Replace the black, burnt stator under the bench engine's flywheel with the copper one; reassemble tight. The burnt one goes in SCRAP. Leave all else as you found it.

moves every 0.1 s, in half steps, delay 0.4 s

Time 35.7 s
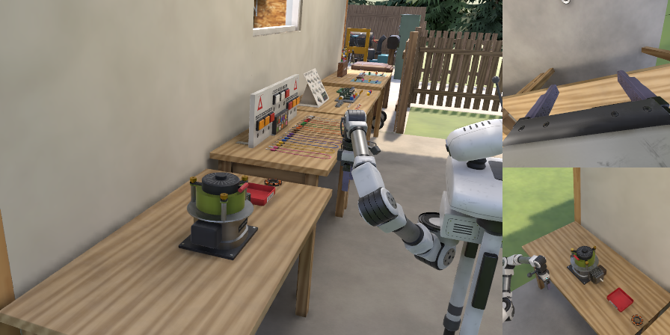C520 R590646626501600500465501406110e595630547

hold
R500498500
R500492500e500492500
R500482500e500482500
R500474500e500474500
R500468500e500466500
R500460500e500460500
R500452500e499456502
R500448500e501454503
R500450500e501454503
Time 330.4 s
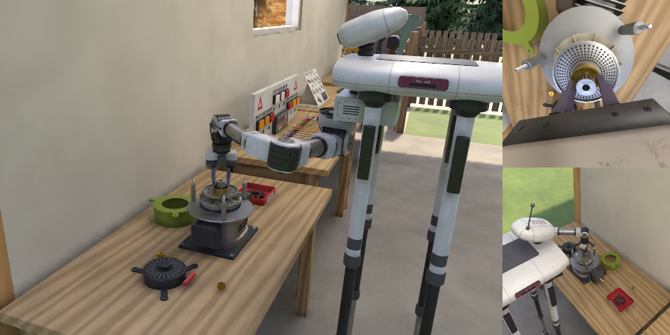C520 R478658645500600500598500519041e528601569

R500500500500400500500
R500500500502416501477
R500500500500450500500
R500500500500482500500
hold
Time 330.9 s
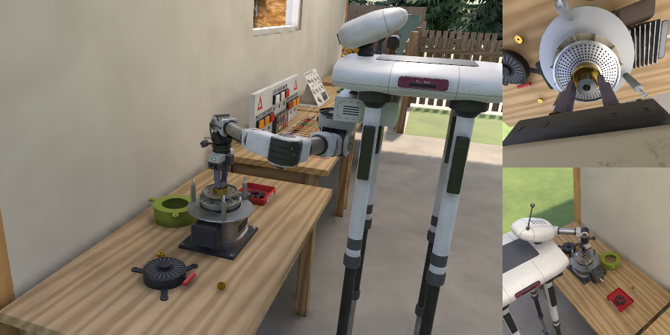C520 R478658645500600500534500594041e529597569

hold
hold
R500500500500506500500
R500500500500536500500
R500500500500570500500
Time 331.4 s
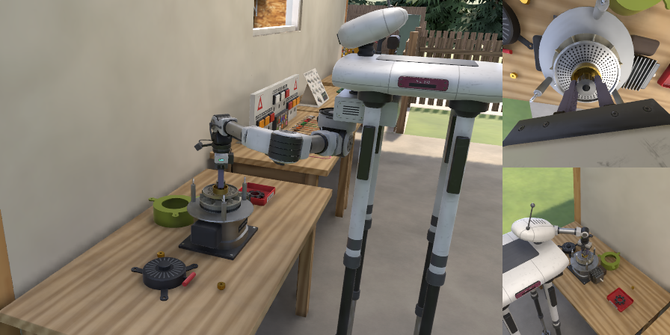C520 R478658645500600500495500600031e529595569

R500500500500598500500e499524496
R500500500500612500500
R500500500498620499500
R500500500498622499500
R501500498497624501500
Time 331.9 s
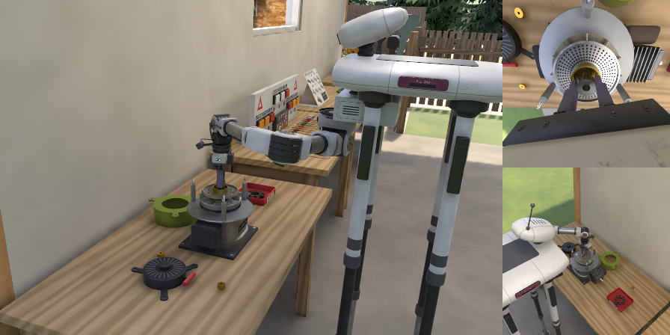C520 R478658645500600500520500598031e529596569

R501500498497624501500
R501500498497622501500
R500500500497622501500
R500500500497624501500
R501500498497624501500
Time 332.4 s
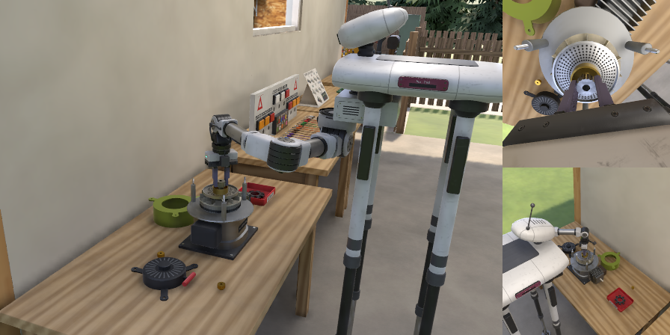C520 R478658645500600501596499529031e528601568

R501500498497622501500
R499500497497620501500
R499500497497610501500
R499500497499596502500e500510500
R501498498499574504500
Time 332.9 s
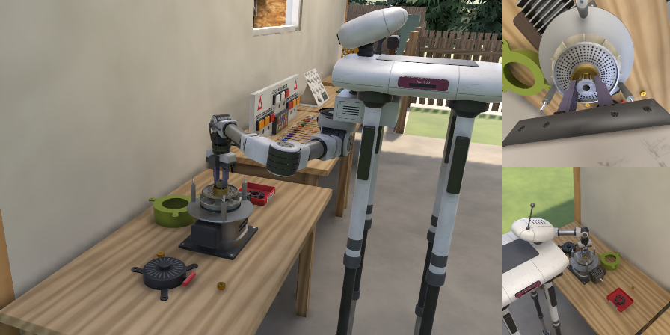C520 R478658645501600501568500426031e528604569

R500498500499552504500
R501498498499530502500
hold
hold
hold
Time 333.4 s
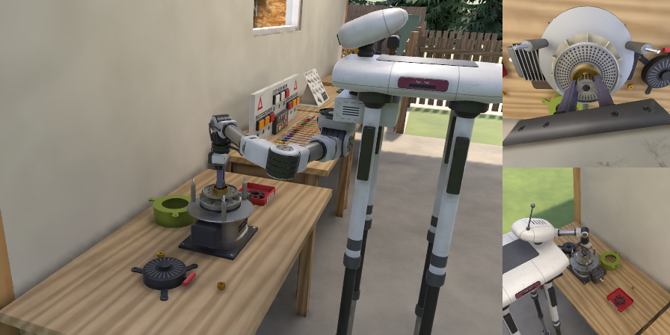C520 R478658645501600500484501401031e528607569

R501498498499504502513
hold
hold
hold
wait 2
R499492502
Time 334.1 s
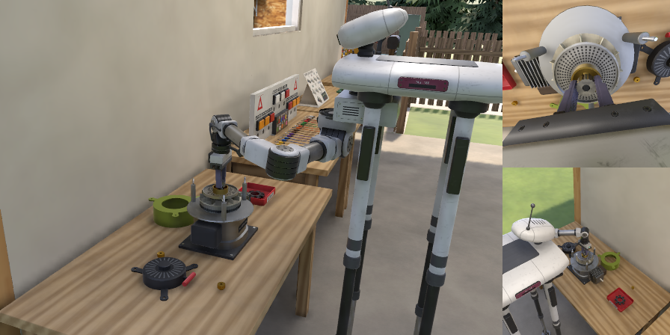C520 R478658645501600500473501404031e528607569

R499472502
R489448509500492500500
R471426524500476500500
R445430547500452500535
R418454570500428500500
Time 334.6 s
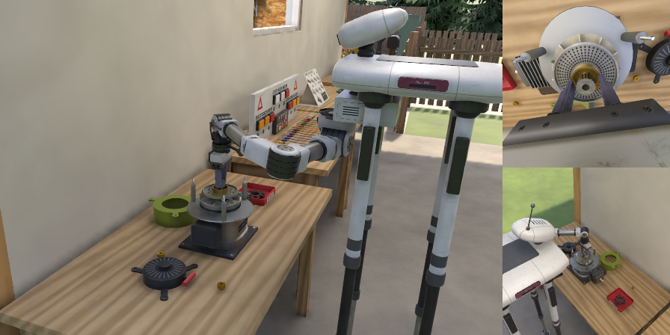C520 R478657645500600500471500404044e528606568

R401484586502414501500
R395508590502408501500
R398532587502410501500e426506598
R401552584502414501500e431522602
R410572576502420501500e441534597
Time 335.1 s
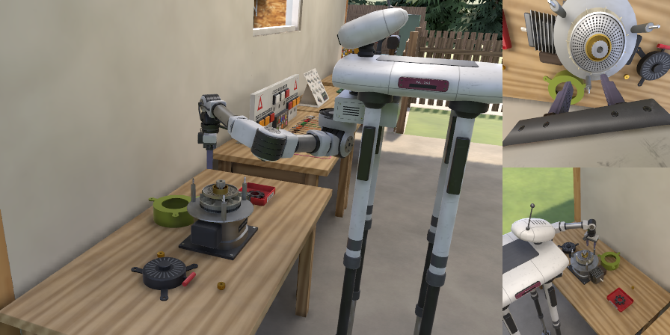C520 R465642657500600500512500401059e517596579

R419590568501428503500
R432608556501442503500
R447622542499456502500
R464628526500470500500
R481626513501484503500
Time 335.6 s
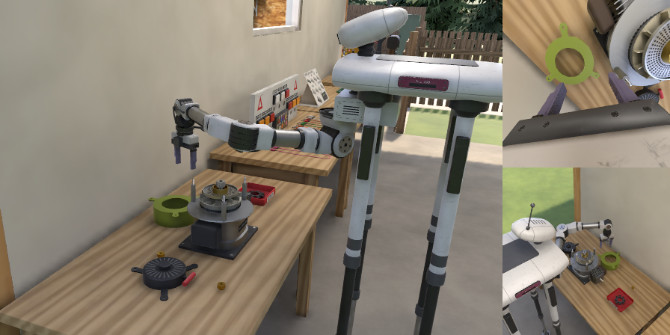C520 R440654679501600500578499437079e498598605

R492604504501494503500
R498568499
R500536500
hold
R501504498
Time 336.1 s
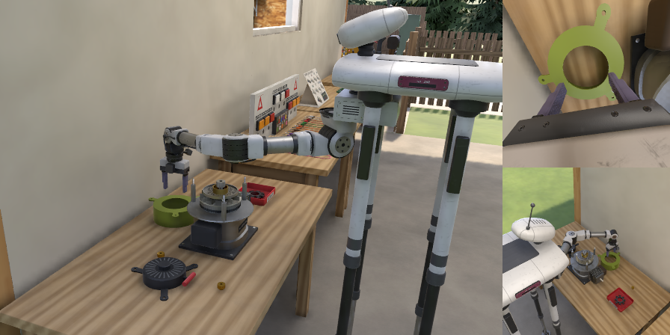C520 R430685687500600500593500464079e492613621

hold
hold
hold
hold
hold
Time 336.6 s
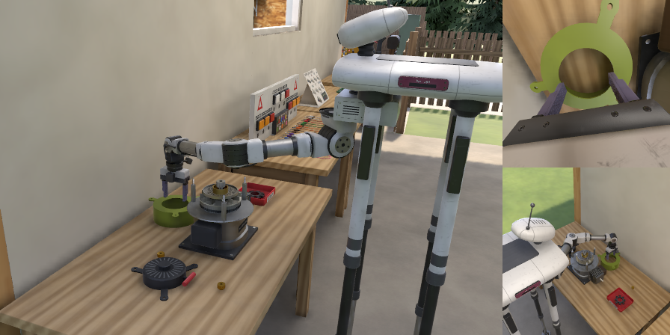C520 R430692687500600500593500464079e492617622

R499510502
R499520502
R500530500
R500532500
R500528500
R500518500500500500517
R500508500
hold
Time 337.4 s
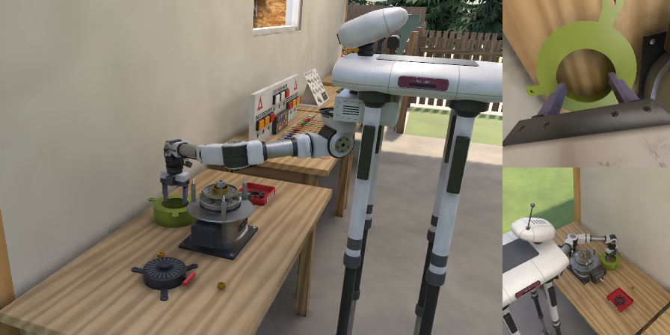C520 R430696687500600500593500464079e492619622

hold
hold
hold
R500480500
R500456500
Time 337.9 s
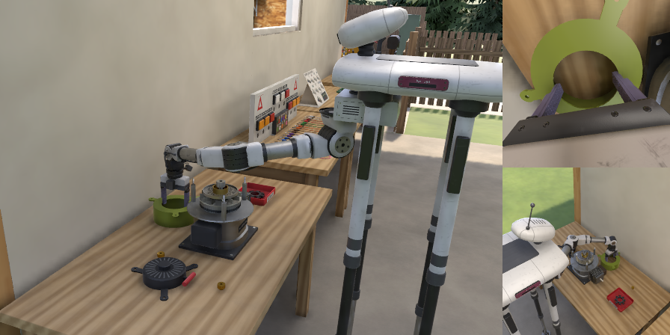C520 R430700687500600500593500464093e492621623

R500420500
R502394501
R502378501
R502374501
R502374501
R502374501
R502374501
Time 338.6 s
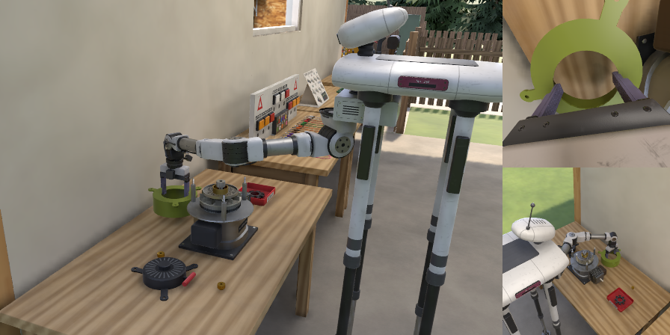C520 R430685687500600500593500464093e492614621

R503378499
R512392489
R528410478e514462475
R558434450
R585454427
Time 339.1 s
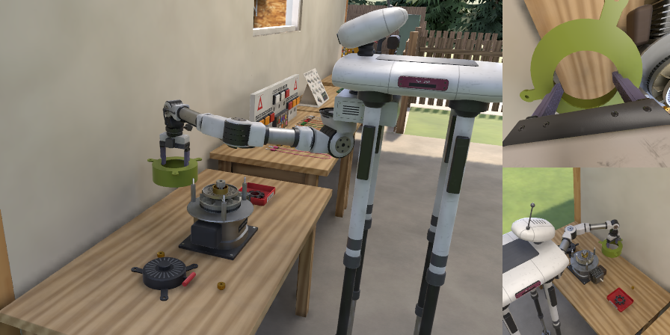C520 R430653687500600500593500464093e493597621

R602474411498500499500
R607486411
R607498411
R605506410
R605520410
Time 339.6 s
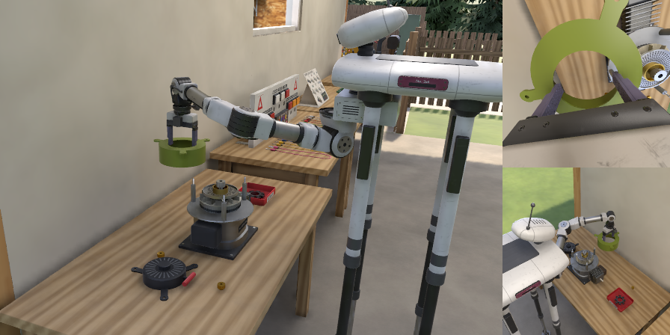C520 R441632677500600500593500464093e499587608

R596536418
R569558442
R538578468
R514588488
R503584497
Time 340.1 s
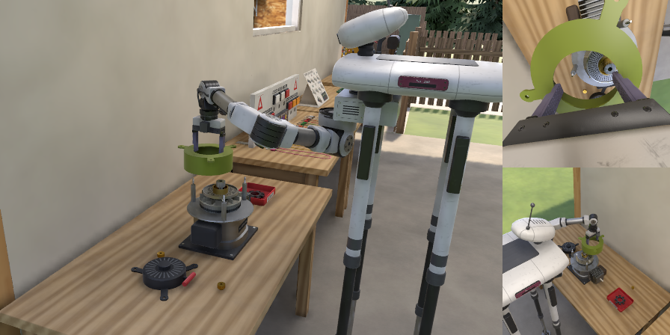C520 R468631654499600500593501464093e519587579

R500558500
R500530500
R502510501
hold
hold
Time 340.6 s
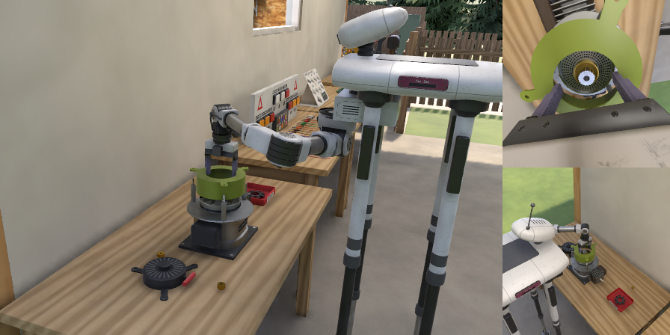C520 R478651645500600500593500464093e528598569

hold
R499502497
R499508497
R499512497
R500510500
hold
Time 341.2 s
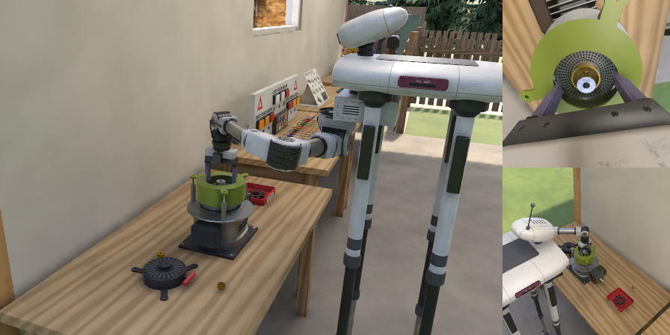C520 R478655645500600500593500464093e528600569

hold
hold
R500510500
R500522500
R500524500
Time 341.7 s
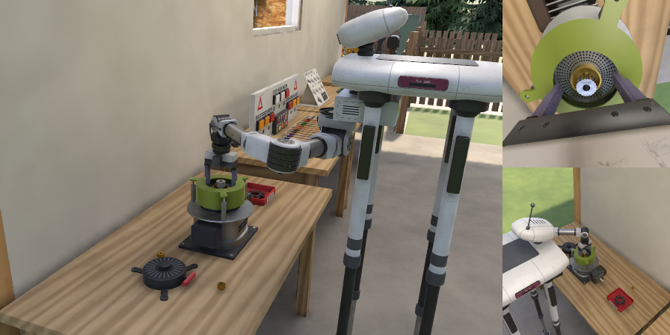C520 R478658645500600500593500464093e528602569

R500518500
hold
R501502498
hold
hold
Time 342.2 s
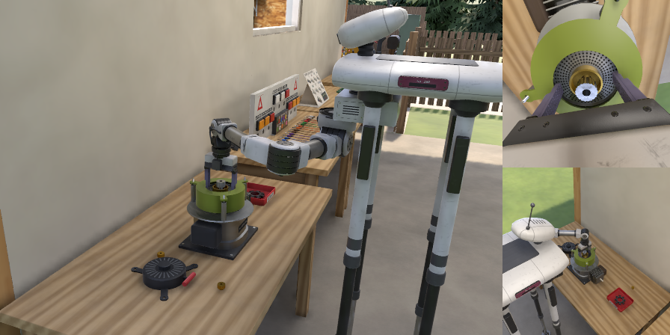C520 R478662645500600500593500464093e528603568

R500500500498500499490
R500500500498500499490
R500502500500500500490
hold
R500500500500500500497
hold
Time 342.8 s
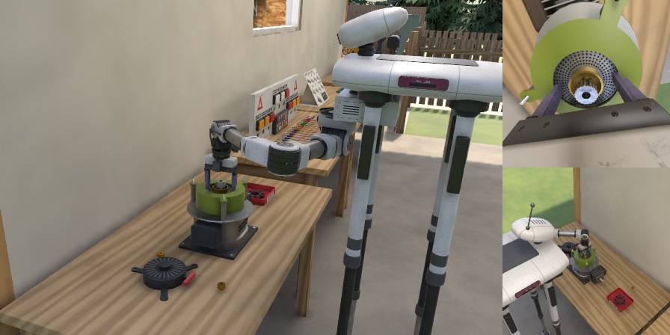C520 R478663645500600500593500464093e528604568

R500490500
R500472500
R499448497
R499426496500498500500
R485428474500486500480
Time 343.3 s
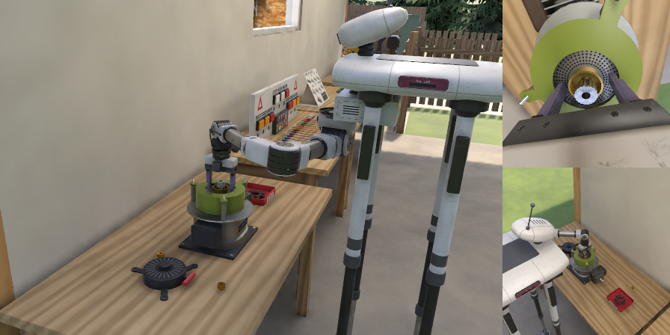C520 R478663645500600500593500464079e528604568

R463448438500466500500
R444474406500448500500
R435494389500440500500
R433512384500438500500
R433526384500438500500
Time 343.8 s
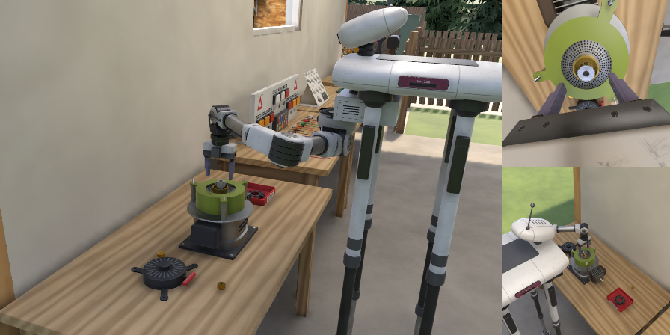C520 R476648641500600500596500471077e530597568

R432538385500438500500e504522495
R433548388499440502500e494532498
R436560393499442502500
R440570401499446502500
R444586408499450502500
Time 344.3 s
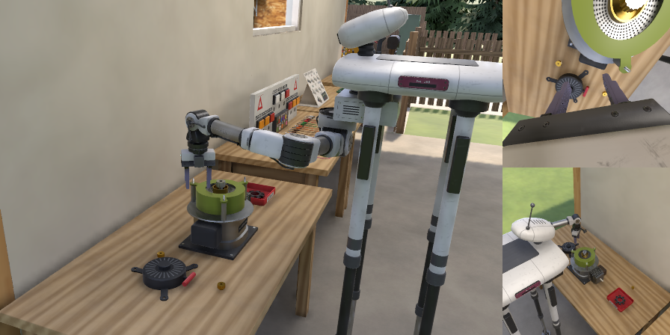C520 R459650612501600500597499525059e536596564

R449598418499456502500
R458608434500464500500
R469612452499474502500
R480600470499484502500
R490572486497492501500
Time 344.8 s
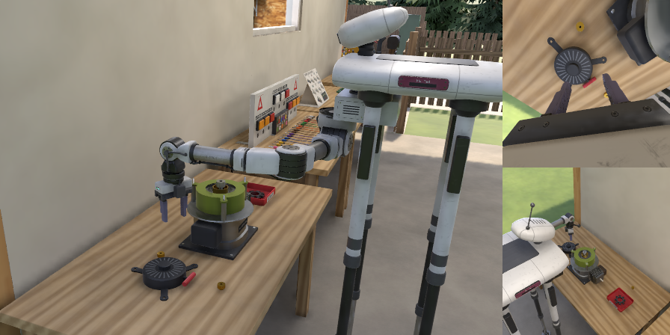C520 R443668585500600500573499568059e533605565

R497542497
R500522500
R499512502
R497510501
hold
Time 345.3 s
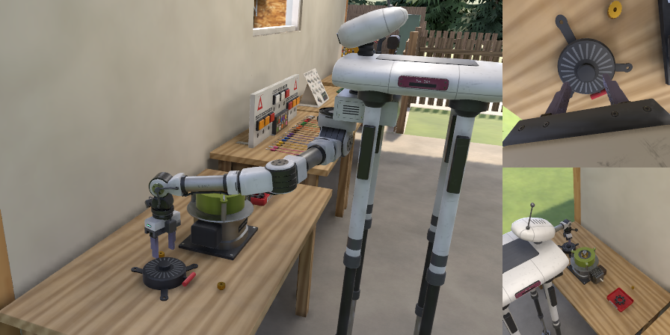C520 R437692576500600500560500580059e527618569

R500504500
hold
hold
hold
hold
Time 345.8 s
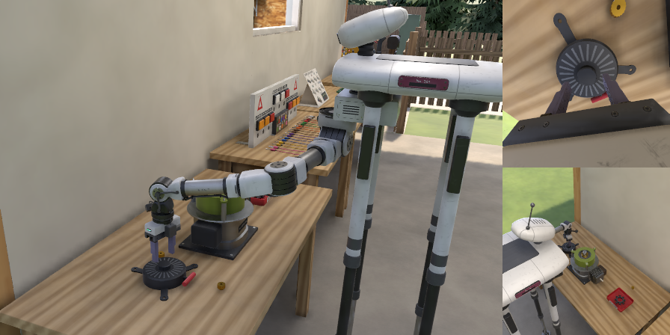C520 R437694576500600500560500580059e527620570

hold
hold
R499510502
R501520503
R502530501
R500532500
R500528500
R499520502
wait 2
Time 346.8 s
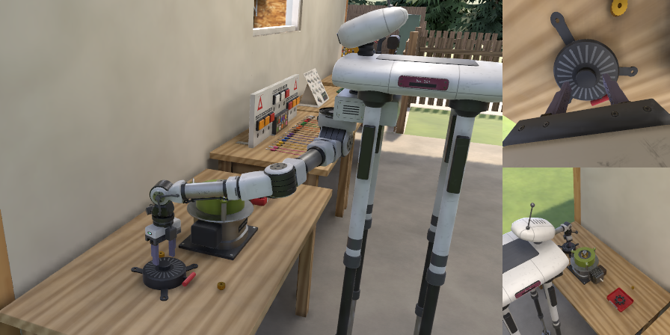C520 R437698576500600499560500580059e527622570

R501500498502500501469
hold
hold
hold
hold
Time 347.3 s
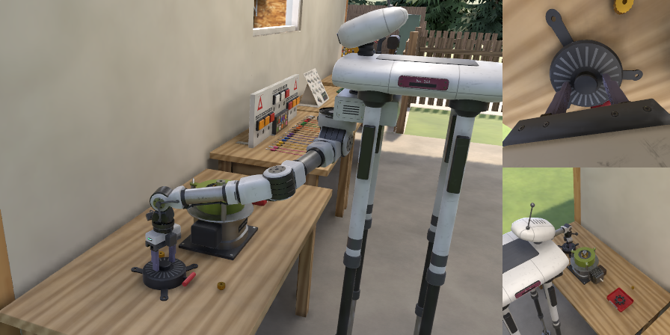C520 R437703577500600499560500580059e526624571

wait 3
R499482502
R499460502
R500424500
R503398499
R503382499
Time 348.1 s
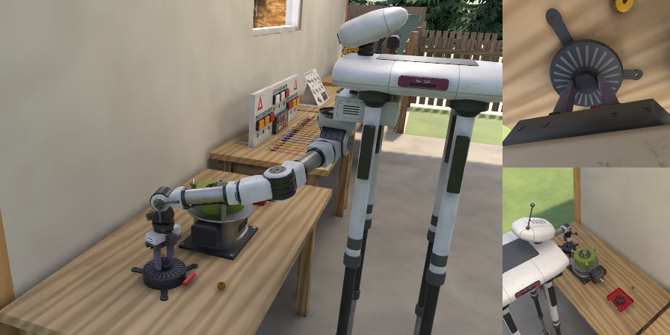C520 R437703576500600500560500580041e527624571

R502380501
R499380502
R501380504
R511380518e506446500
R522384536498500499500
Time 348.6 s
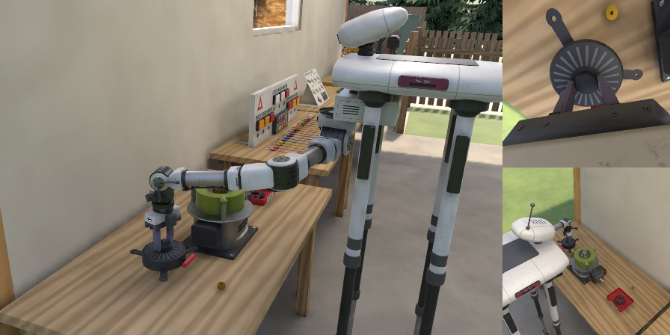C520 R437683576500600500560500580041e528614568

R537400562
R549416583
R557434596
R561448604
R565464609
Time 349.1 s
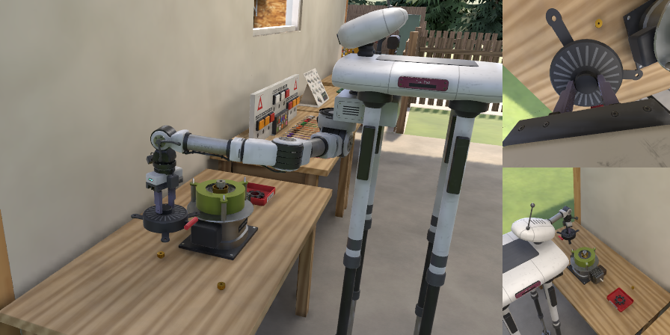C520 R439651580500600500560500580041e530598568

R567472612
R566482614
R566490616
R567504616
R564514613
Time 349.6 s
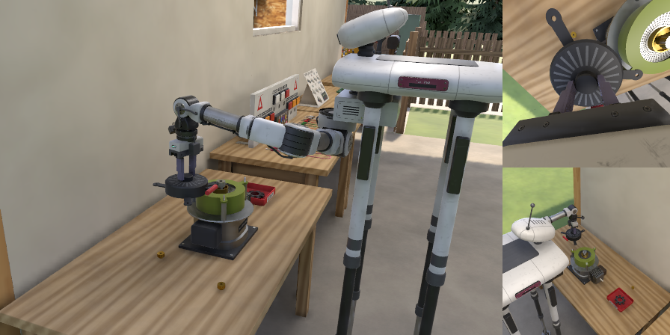C520 R454634605499600500560501580041e536588566

R557532598
R544544577e470516514
R526544544e479522506
R509532518
R503516505
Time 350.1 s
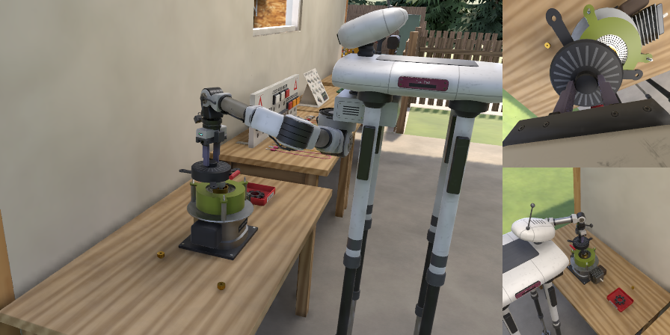C520 R472633634499600499560501580041e535583569

hold
R500500500
hold
hold
hold
